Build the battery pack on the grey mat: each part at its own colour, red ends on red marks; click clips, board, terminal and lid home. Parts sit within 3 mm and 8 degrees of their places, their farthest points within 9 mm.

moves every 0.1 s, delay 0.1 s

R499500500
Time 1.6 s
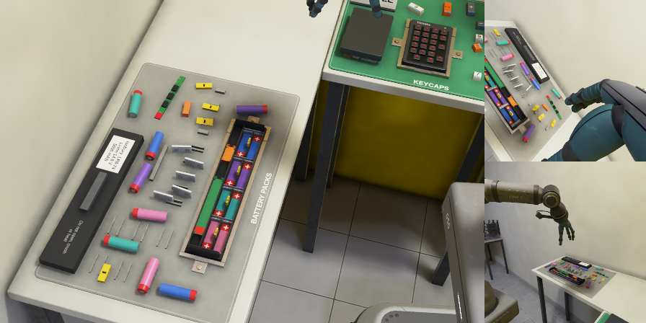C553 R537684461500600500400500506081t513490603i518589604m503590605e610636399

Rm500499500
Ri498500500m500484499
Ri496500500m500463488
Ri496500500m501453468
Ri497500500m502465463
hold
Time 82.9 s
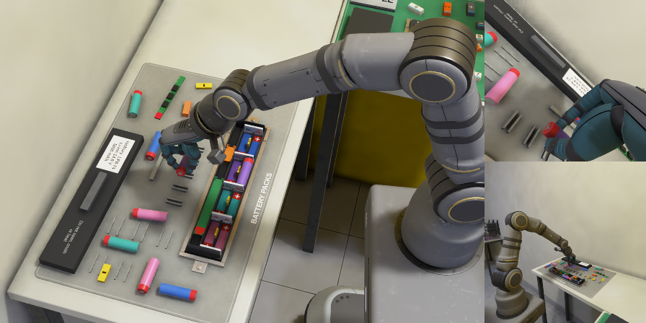C553 R476748434504600492406506533006t513525604i513549605m506538553e562657409

R552505506495497497500
R539510504
R526512504497498498500
R515510502
hold
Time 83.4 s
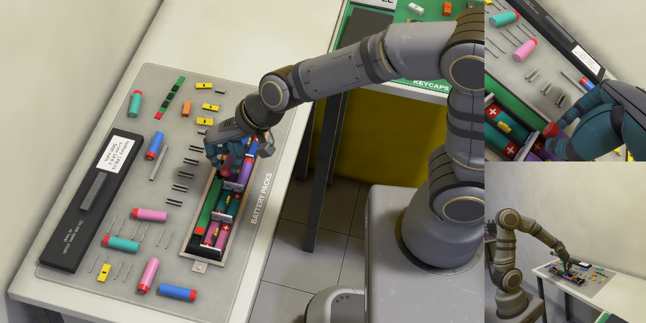C553 R491751435506599487405510530006t513525604i513549605m506538553e571655410

hold
hold
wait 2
R498506501498499494500
R497511501495498490500
R498513502493498490500
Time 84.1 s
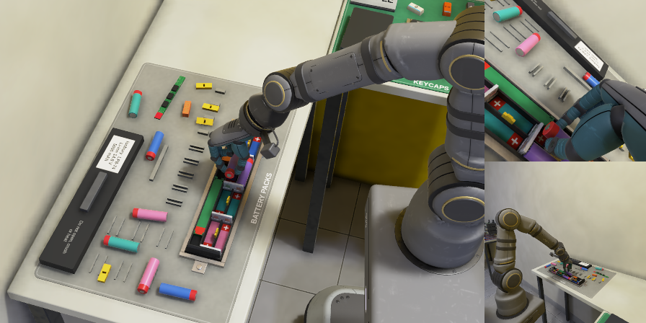C553 R492752435509599486405513529006t513525604i513549605m506538553e568656410

R499511502492499494500
R500507503494500498500
R500504503496500500500
hold
hold
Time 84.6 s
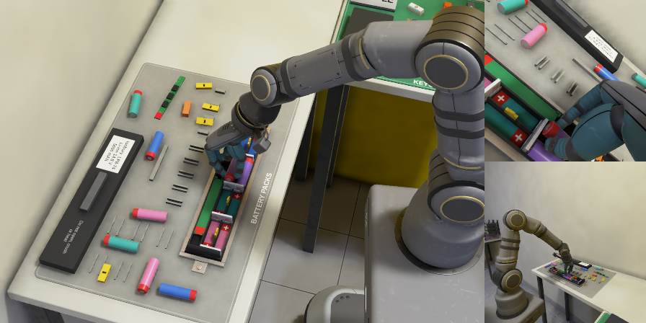C553 R492756436516596478406521526006t513525604i513549605m506538553e564657412

hold
hold
Rt501510497i502490497
Rt500503499i500497499
Rt500499500i500501500
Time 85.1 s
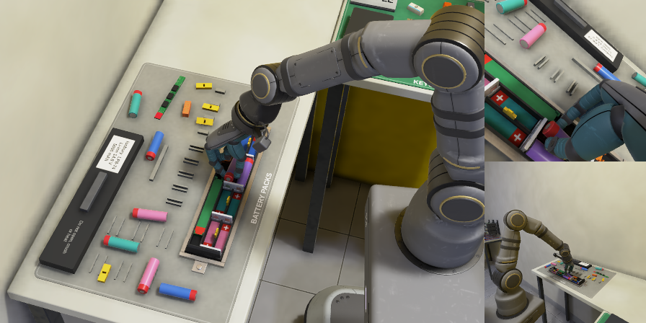C553 R492756436516596478406521526006t513525604i513550606m506538553e564657412

Rt500498500
Rt500497500i500501499
Rt500496500i500501499
Rt500495500i500502499
Rt500495501i500502500
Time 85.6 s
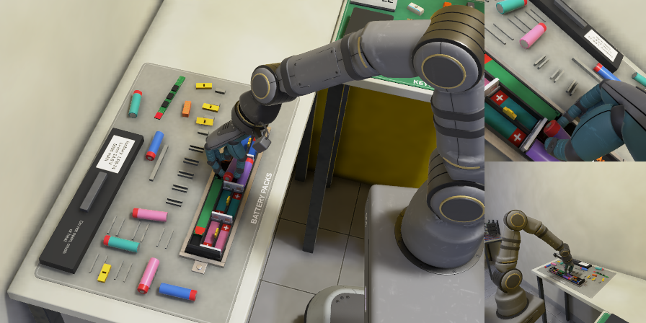C553 R492756436516596478406521526009t513524603i513553605m506538553e564657412

Rt500494501i500501500
hold
R501499500501500501500t500493501
R502495499507500506500
R503491499513500512500t499492501
R506491500515500514500
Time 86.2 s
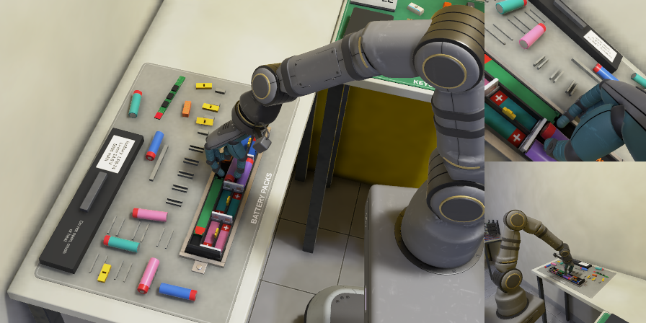C553 R492755436513597481405518527012t514521604i513554605m506538553e567656411

R509492503513500513500t499495501
R511495505511500511500t500503500i500502500m500499504
R513496506510500510500t500506500m500500505
R513497507509501508500m500500505
Ri500501501m500500503
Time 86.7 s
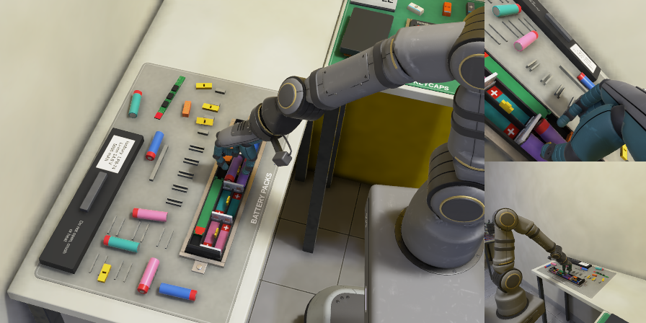C553 R495753437496600497404497528014t513520605i513555605m506537557e576655409

hold
Rm500500502
R500501501501500500500
Rm500500502
hold
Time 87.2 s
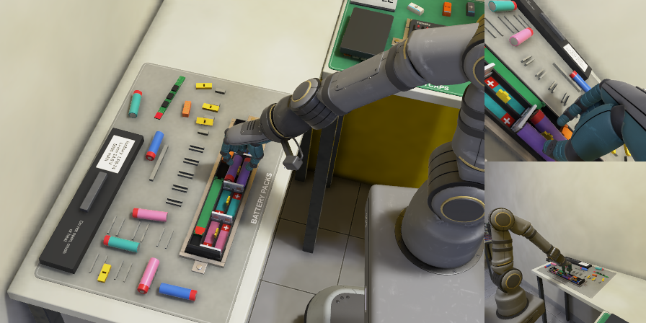C553 R497752439493600502404493528013t513522605i513556606m506537560e578655409

Rm500500502
hold
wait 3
R499500500
R499501499
hold
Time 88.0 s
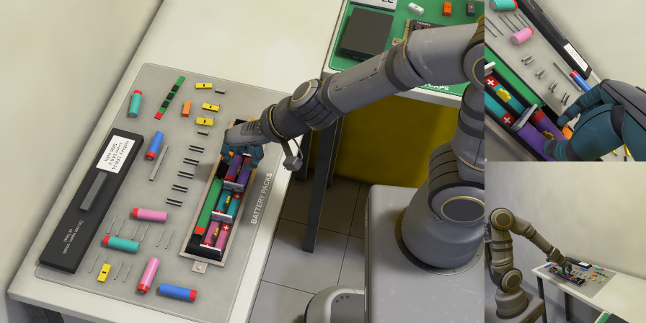C553 R497753439494600502404493528013t513522605i513556606m506537562e578655409

hold
R500500500
hold
hold
R500503500t500504500i500496500
R500506500t500504499i500494498
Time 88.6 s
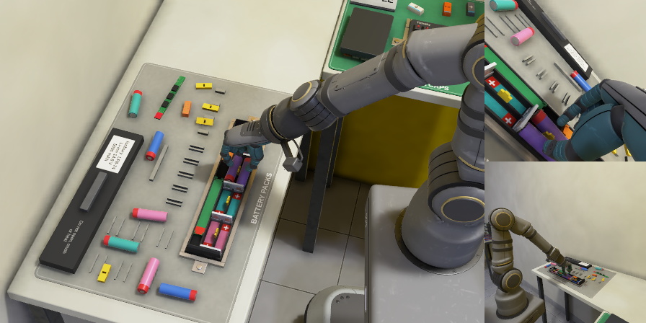C553 R497753438493600502404493528012t513522605i513556606m506537562e578655409

R500509500t500502500i500497499
R500510501t500502499i500497499
R501510500t500506499i501494499m500500499
R501511501m500500497
hold
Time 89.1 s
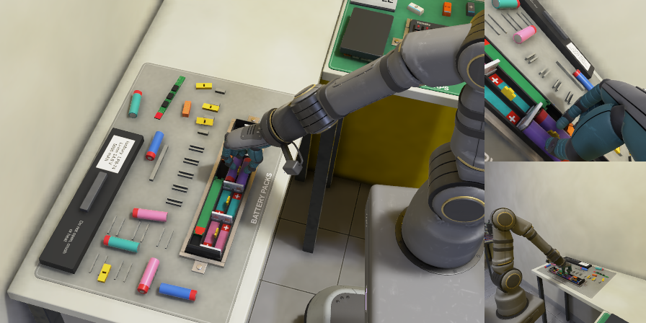C553 R497755438493600502404492528006t512525604i513550604m506537561e576655409

Rm500500497
Rt500501500i499503501m499500503
Ri499504501m500499503
Rt500502500
Ri499505502m500500501
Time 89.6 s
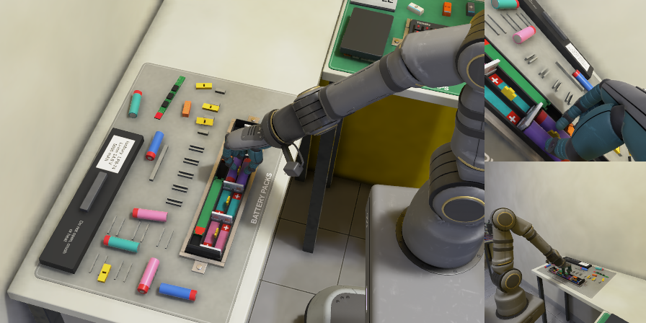C553 R497755438492600502404491528006t512524604i513550604m505536562e575655409

R501509501t501503500i499505502
Ri499506502
R501506501t501495500i499514502
R501499501t501493500i499517502
R500492501t501491500i499518502
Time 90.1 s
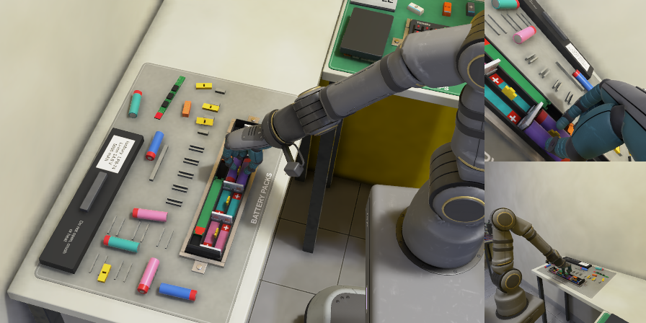C553 R497755438492600502404492528009t513524605i513553604m505537562e576655409

R497483501499499499500t500495500i500512501
R491479497500486500500t500499500i500499500
R481480492500470501500i500493499
R466486485500456501500
R453491478500448502500i500496499
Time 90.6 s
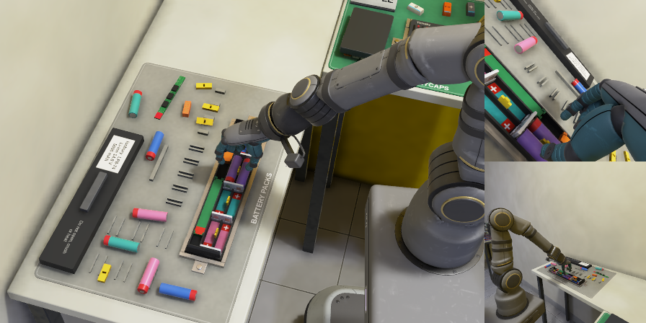C553 R494749436492600500401492512020t513518605i512563606m505537562e576655410

R443496474499444503500i500498500
R437498470499443504500
R435500469498442504500
R435501469497442504500
R441503472497442503500
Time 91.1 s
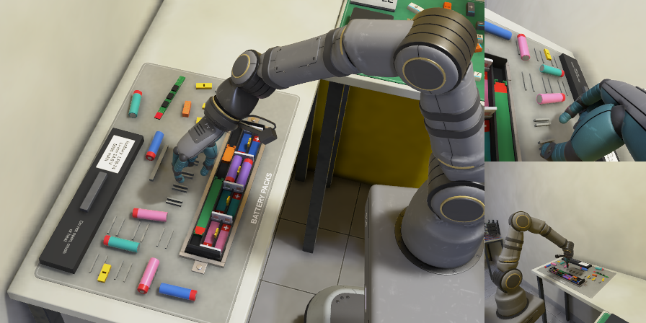C553 R471748426491599494419489442018t513518605i513561606m505536562e549664415

R450506476496443502500
R464509483497449502500
R476511489497456502500
R487509494498469502500
hold
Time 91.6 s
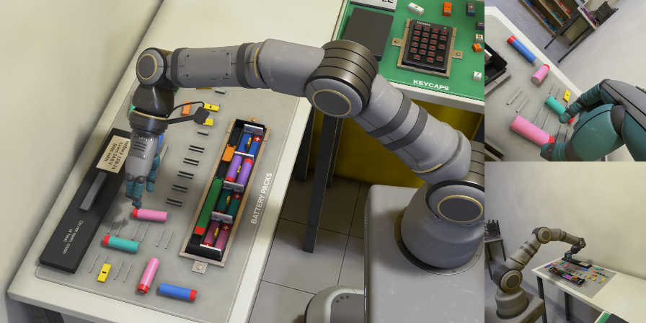C553 R455750419497599485475485404018t513518605i513561606m505536562e528687423

hold
hold
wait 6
R501499501
hold
hold
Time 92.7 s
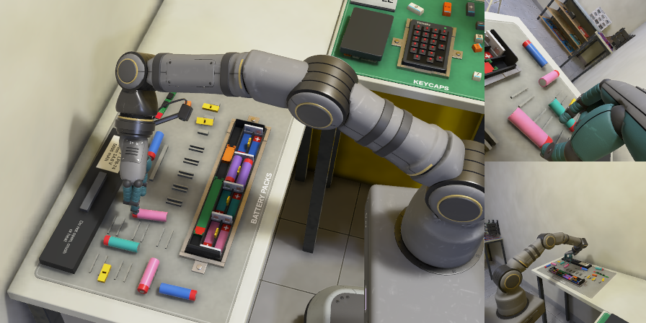C553 R454751418497599484485484402018t513518605i513561606m505536562e526689423

hold
R500511498t499502500i500497500
R499521497500500499500t499505500i500494500
R499524496t500506500i500494500e494510496
R499519497t500506500i500494500
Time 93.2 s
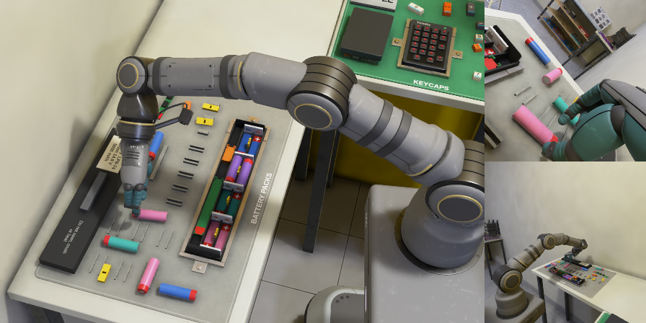C553 R454756417498599484485484402012t513522605i513556606m505536562e525691423

R500511498t500505500i500494500
Rt500505500i501494500
Rt500505500i501493500
Rt501504498i501495498
Rt501509497i502490496m500500498
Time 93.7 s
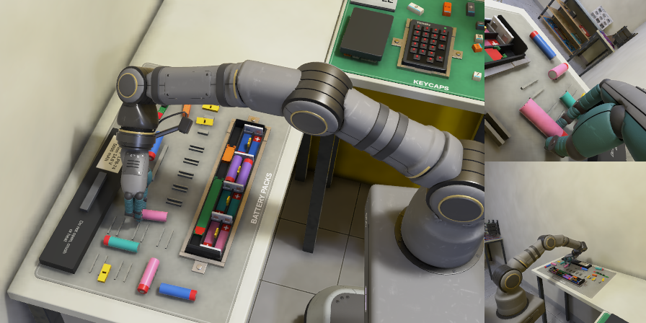C553 R454758417498599484485484402006t513526605i513551606m505536562e524692422

Rt501514495i502486494m500500497
hold
Rm500500497
hold
Rm500500497
R500499501
R500494501
R500487500500503500500m500500498
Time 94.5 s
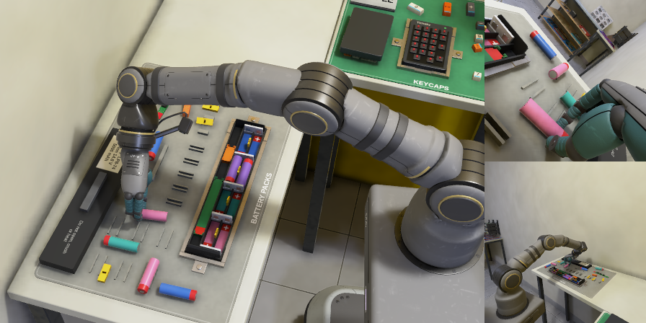C553 R454758417498599484485484402005t513527604i513550605m505537557e524692422

R503479499502517500500
R508475498503533500500
R522475495505546500500m500500498
R537478492505553499500
R551485490505556498500
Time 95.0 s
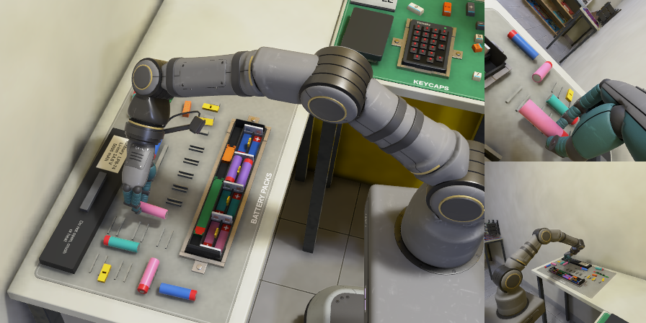C553 R456751416493599489454487412005t512527604i513550605m505537554e537673416

R561493489505557497500
R566498488505557495500
R566502489504555494500
R552502492503545496500
R534503495502533497500
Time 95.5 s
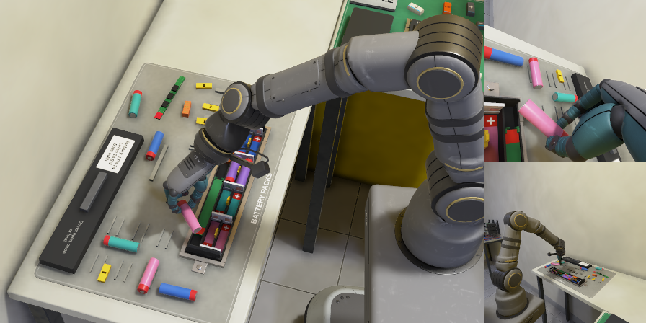C553 R479748412495600500406495467005t512527604i513550605m506537553e568656408

R519503497502524498500
R512503498501519498500
R510502498501517499500
R509501498500517499500
R509502498500517499500t502514495m500501499
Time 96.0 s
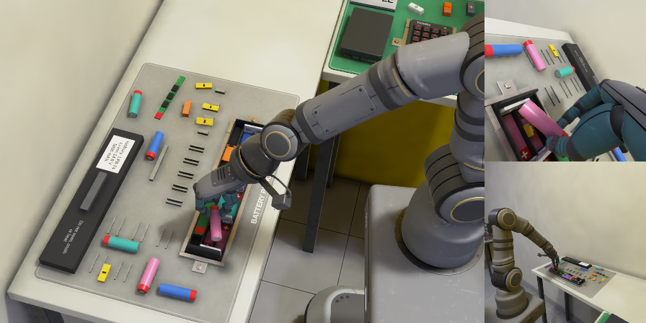C553 R487749410498600504400498497005t512527604i513550605m506537553e576655407

R508504498500520498500
R507507499501522498500
R505506500501521499500
R502504501501515500500
hold
